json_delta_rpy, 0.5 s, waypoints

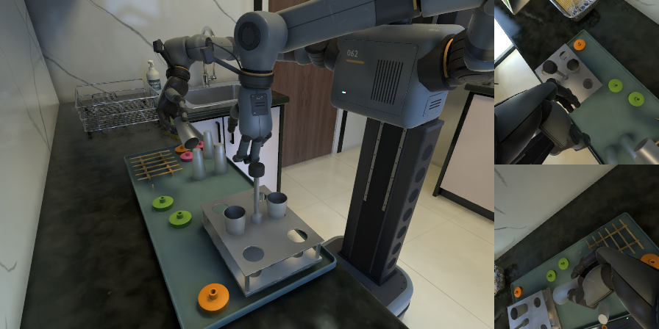R 609 -212 177, 4 89 -44, 55 -39 -74, 19, tips 16 28 123, 25 63 124, 6 65 124, -14 43 56. L 557 -15 178, -5 -65 -76, -16 -74 65, 54, tips 17 -11 124, 27 -82 125, 6 -82 124, -13 -40 67. Base. Camera 852 462 428, -49 -73 -48, -82 57 -2

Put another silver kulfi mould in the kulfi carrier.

{"right": {"position": {"x": -8.7, "y": 15.7, "z": 20.0}, "rotation": {"roll": 22.1, "pitch": 2.5, "yaw": -3.3}, "grip": 0.05, "thumb": {"thumb_x": 1.1, "thumb_y": 16.0, "thumb_z": -4.9}, "index": {"index_x": 0.0, "index_y": -7.0, "index_z": -2.0}, "middle": {"middle_x": 0.0, "middle_y": -8.8, "middle_z": -3.5}, "ring": {"ring_x": 0.2, "ring_y": -0.9, "ring_z": -0.1}}, "left": {"position": {"x": 47.9, "y": -64.5, "z": 16.0}, "rotation": {"roll": -43.7, "pitch": -3.7, "yaw": -3.7}, "thumb": {"thumb_x": 0.0, "thumb_y": 0.6, "thumb_z": 0.0}, "index": {"index_x": 0.0, "index_y": 0.3, "index_z": 0.0}, "middle": {"middle_x": 0.0, "middle_y": 0.0, "middle_z": 0.5}, "ring": {"ring_x": -0.1, "ring_y": -0.3, "ring_z": -0.7}}}
